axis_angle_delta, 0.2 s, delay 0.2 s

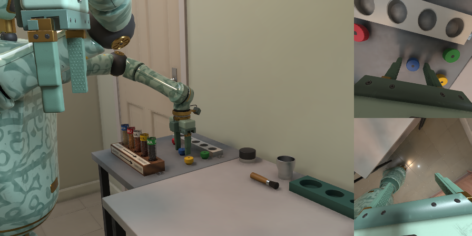R 347 -453 1192, 0 0 -100, 0 -100 0, 110. L 523 362 823, -1 0 -100, 50 -87 0, 56. Base. Camera 466 -880 1261, 3 97 -25, 100 -4 -3

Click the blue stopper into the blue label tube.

right position: 0.0 0.0 0.0
left position: 0.0 0.0 0.0; rotation: 0.04 -1.00 0.05 0.1; gripper: 2.1
base: 0.0 0.0 0.0
